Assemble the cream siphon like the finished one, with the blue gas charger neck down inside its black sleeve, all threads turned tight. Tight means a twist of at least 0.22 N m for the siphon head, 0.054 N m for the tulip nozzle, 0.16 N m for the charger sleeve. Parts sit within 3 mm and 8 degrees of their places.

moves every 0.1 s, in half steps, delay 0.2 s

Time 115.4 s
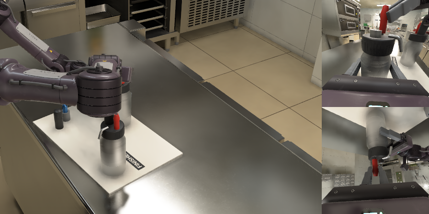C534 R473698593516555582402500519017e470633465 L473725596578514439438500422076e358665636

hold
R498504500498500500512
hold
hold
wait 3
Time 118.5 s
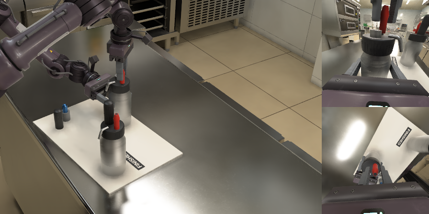C534 R472699593500600500497500400029e457607522 L473725596577514438438500422076e358665636

R498500498500396500500e499504506
R498498498500394500500e499506506
R499498496500394500500e497504506
R500498498500394500500e497502506
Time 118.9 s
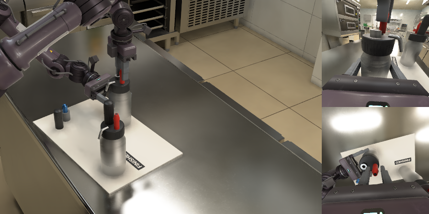C534 R472699594500600500569500428029e457607522 L473725596577514438438500422076e358665636

R498498498500394500500e499504506
R498500498500394500500e499504506
R498500496500394500500e499504506
R498498498500394500500e499504506
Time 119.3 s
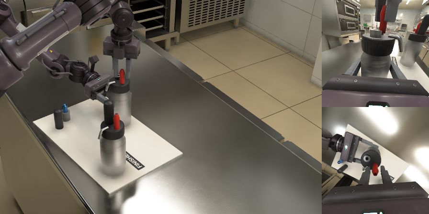C534 R473699593500600500599500510029e457607522 L473725596577514438438500422076e358665636

R500498498500396500500e499504506
R500500498500396500500e499506508
R498500496500394500500
R498498496500394500500
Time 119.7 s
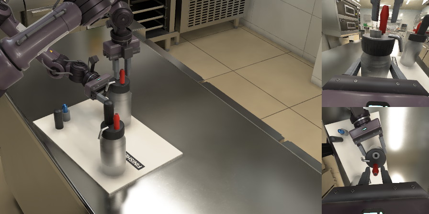C534 R473699593500600500570500572029e457607522 L473725596577514438438500422076e358665636

R498498498500418500484
R498498498500462500500
R500500498500490500500
hold
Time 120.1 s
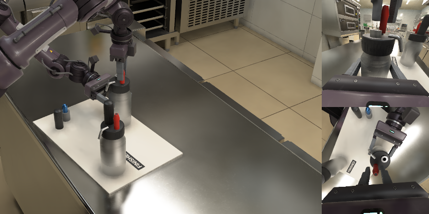C534 R472699593500600500510500599029e454603522 L473725596577514438438500422076e358665636

hold
R498498496
R498498496500526500500
R498498496500568500500
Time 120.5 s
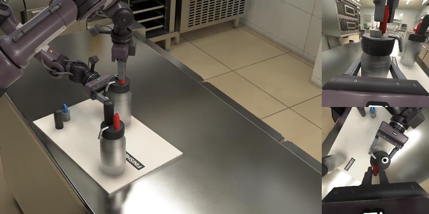C534 R473699594500600500509500600017e454603522 L473725596577514438438500422076e358665636

R498498498500598500500
R498498498500606502500
R498498496500606500500
R498498496500608500500
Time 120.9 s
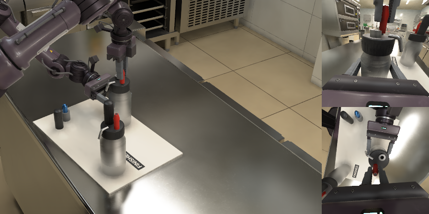C534 R473699594500600500559500581017e458608522 L473725596577514438438500422076e358665636

R498498496500608500500
R498498496500608500500e503514506
R498498498500608500500e497502506
R498498498500606500500e497502506
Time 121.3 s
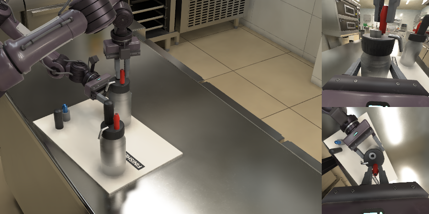C534 R473699593500600500600500502017e460612521 L473725596577514438438500422076e358665636

R498498498500606500500e497500506
R498498496500608500500e497502506
R498498496500608500500e499504506
R498498496500608500500e497500506
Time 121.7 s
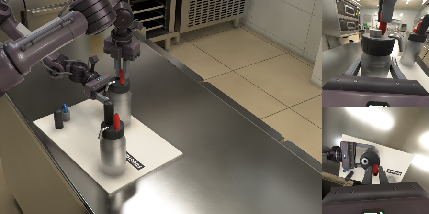C534 R473700594500600500577500436017e460612521 L473725596577514438438500422076e358665636

R498498498500608500500
R498498498500606500500e497504508
R499498496500606500500e495498509
R498498496500608500500e497502508
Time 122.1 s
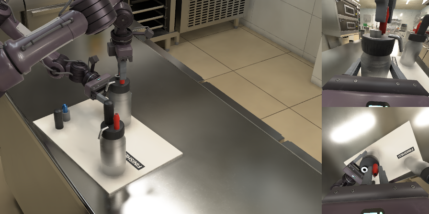C534 R473700594500600500506500400017e460612521 L473725596577514438438500422076e358665636

R498498496500608500500e497502508
R498498496498608500500e497506510
R498498496500608500500e497504510
R498498496500608500500
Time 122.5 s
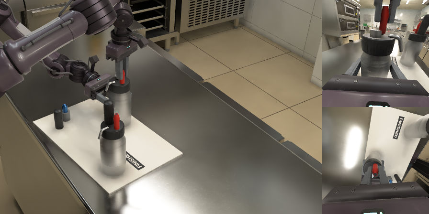C534 R473700594500600500425500434017e460612521 L473725596577514438438500422076e358665636

R498498496500606500500e497506510
R500498498500608500500e493498511
R498498498500608500500e495502511
R498498496500608500500e497502508
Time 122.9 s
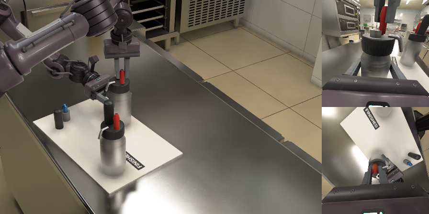C534 R473700593500600500400500499017e460612521 L473725596577514438438500422076e358665636

R498498496500606500500e499506506
R498498496500606500500
R498498496500584500500
R499498496500540500500
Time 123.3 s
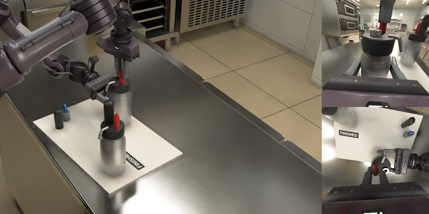C534 R473700594500600500439500579017e461614521 L473725596577514438438500422076e358665636

R498498496500510500500
hold
hold
R498498498500500500511
